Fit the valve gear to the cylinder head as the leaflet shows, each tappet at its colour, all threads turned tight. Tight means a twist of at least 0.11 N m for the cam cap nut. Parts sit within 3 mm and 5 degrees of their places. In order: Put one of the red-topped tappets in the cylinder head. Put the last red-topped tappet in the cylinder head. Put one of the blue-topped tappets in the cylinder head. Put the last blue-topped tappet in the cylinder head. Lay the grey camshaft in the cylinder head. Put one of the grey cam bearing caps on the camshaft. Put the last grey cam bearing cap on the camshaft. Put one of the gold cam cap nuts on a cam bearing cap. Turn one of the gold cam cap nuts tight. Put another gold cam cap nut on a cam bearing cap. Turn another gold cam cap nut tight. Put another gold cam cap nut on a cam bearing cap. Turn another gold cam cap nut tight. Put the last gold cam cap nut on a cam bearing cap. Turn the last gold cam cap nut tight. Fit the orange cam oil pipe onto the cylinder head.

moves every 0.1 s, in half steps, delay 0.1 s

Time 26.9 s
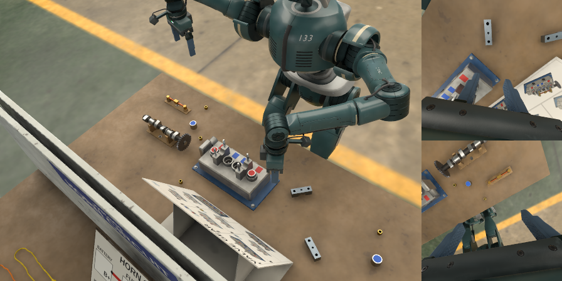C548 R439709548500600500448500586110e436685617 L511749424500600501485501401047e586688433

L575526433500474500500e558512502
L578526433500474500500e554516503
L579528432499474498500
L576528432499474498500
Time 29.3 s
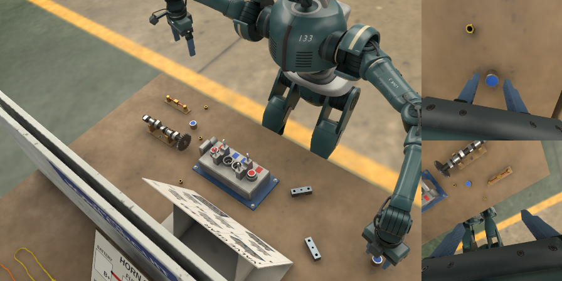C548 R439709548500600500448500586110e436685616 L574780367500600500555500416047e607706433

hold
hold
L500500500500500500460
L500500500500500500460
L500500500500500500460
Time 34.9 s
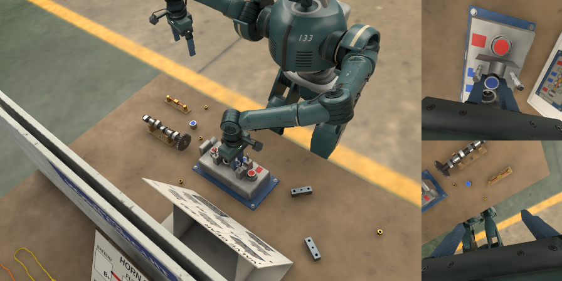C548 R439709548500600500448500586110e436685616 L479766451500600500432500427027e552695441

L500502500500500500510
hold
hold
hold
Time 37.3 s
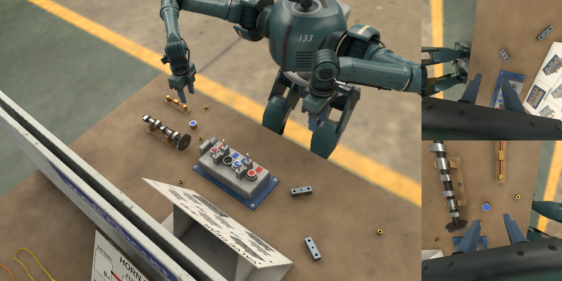C548 R435750521500600500554500584046e429687597 L544714443499600499432499426040e614681440

R497576472500528500500 L573470491
R497582480500516500500 L548488495
R499576488e494520475 L525502497
R498558494 L510504497
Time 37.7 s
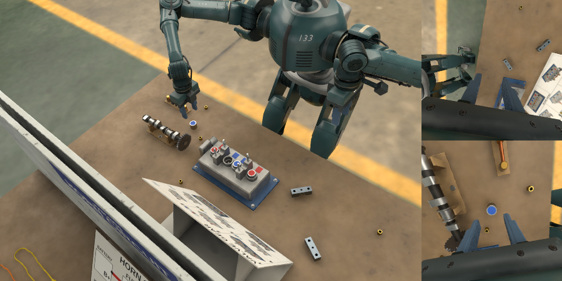C548 R435766516500600501567499575046e427691589 L557709441500600499432499426040e625686444

R499534498
R500516500
hold
hold
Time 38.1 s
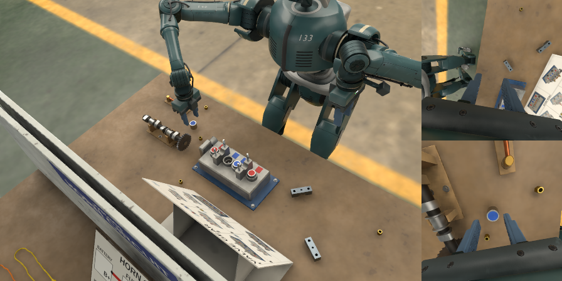C548 R435773516500600500567500575046e427693586 L558709441500600499432500426040e626687444

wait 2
R502516503
R504534505498502501500
R501536504
R501528502500500500500
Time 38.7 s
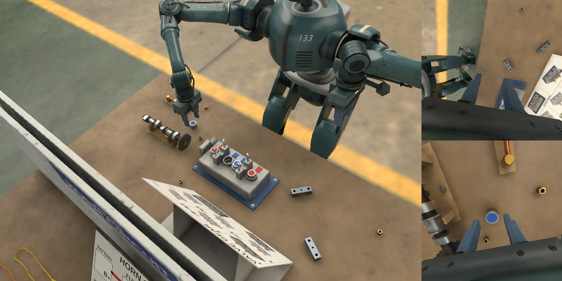C548 R435776516500600500567500574046e426695586 L558709441500600499432500426040e626687444

R500516500
hold
hold
R500500500500500500460
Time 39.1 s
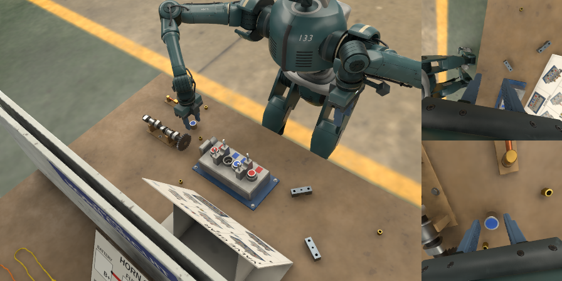C548 R435780517500600500567500574046e426696585 L558709441500600499432500426040e626687444

R500500500500500500460
R500500500500500500460
hold
hold
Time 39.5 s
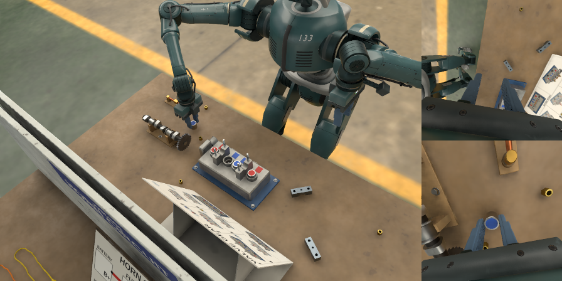C548 R435780517500600500567500574027e426696585 L558709441500600499432500426040e626687444

hold
R500496500
R500484500
R502468496
R510452480
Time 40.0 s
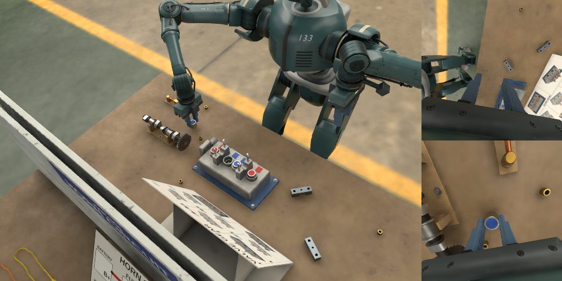C548 R435778516500600500567500574027e426696586 L558709441500600499432500426040e626687444

R522438462e506470471
R533432446e510462453
R540432436e514462441
R542436429e516468434
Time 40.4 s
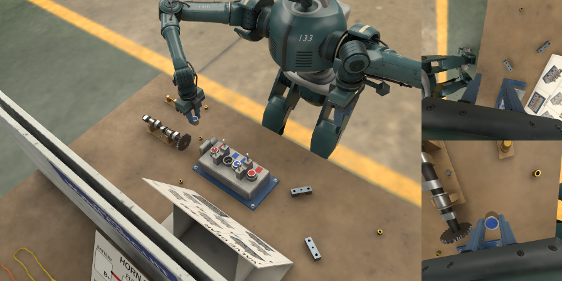C548 R440765507500600500567500574027e427690580 L558709441500600499432500426040e626687444

R541440428e521470430
R543442427
R544442425
R546444424
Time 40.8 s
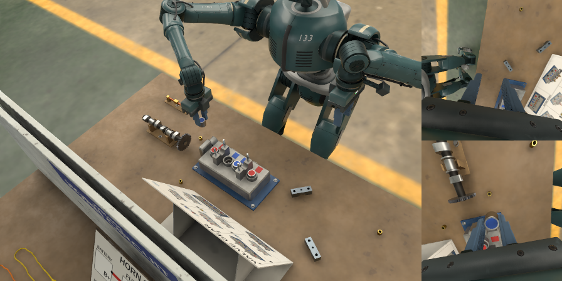C548 R450751492500600500567500574027e432683565 L558709441500600499432500426040e626687444

R545446423
R547450421
R547458421
R549472417e558492423
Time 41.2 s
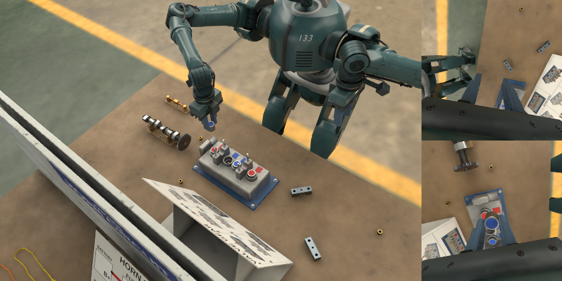C548 R460740475500600500567500574027e440679549 L558709441500600499432500426040e626686444

R549492417
R541530430
R528566450
R513580473
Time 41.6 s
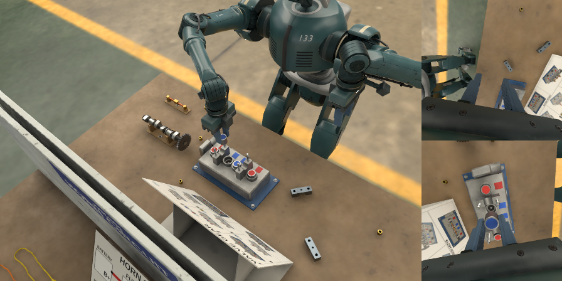C548 R469742459500600500567500574027e452681533 L558709441500600499432500426040e626687444

R504576492
R498558501
R498536501
R500518500
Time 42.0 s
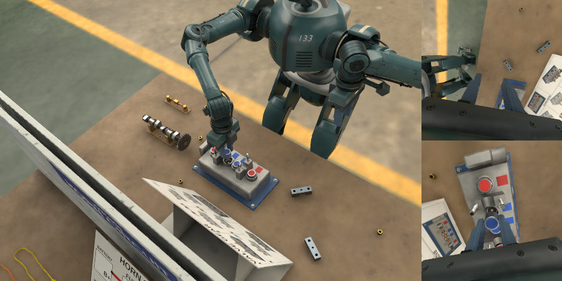C548 R470756457500600500567501574027e453689529 L558709441500600499432500426040e626687444

hold
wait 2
R498502501
R498506501
R500510503
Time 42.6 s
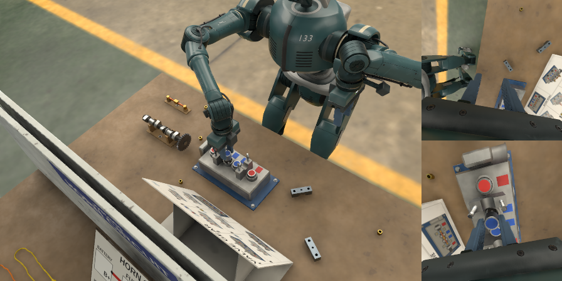C548 R470758457499600500567501574027e453690528 L558709441500600499432500426040e626687444

R501510502
R500512500
R500512500
R500510500
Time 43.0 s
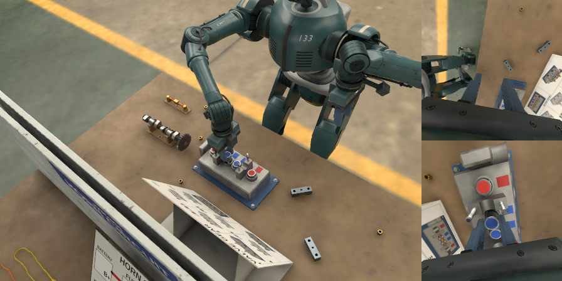C548 R470760457500600500567500574027e452691528 L558709441500600499432500426040e626687444

R500510500
R500512500
R498512501
R498510501
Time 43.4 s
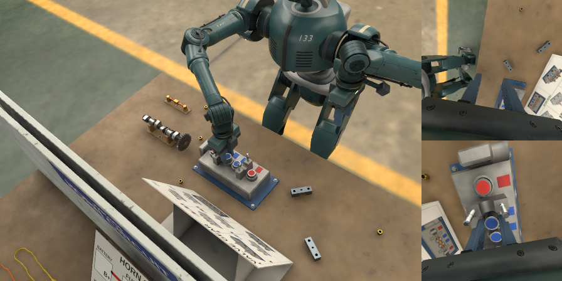C548 R470763457500600500567501574027e452692528 L558709441500600499432500426040e626687444

R498512501
R498510501
hold
hold
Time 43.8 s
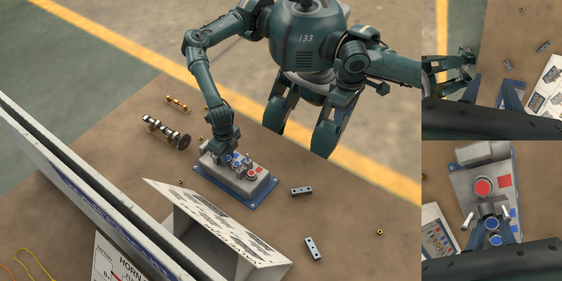C548 R470765457500600500567501574027e452693528 L558709441500600499432500426040e626687444

R498502501500500500510
hold
hold
R503500500
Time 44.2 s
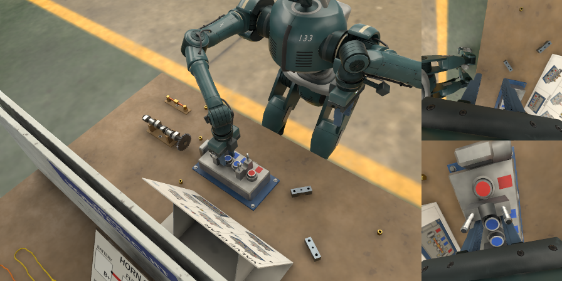C548 R470765457500600499567501574037e452694528 L558709441500600499432500426040e626687444

R503492500
R502478499
R498456501
R495432504
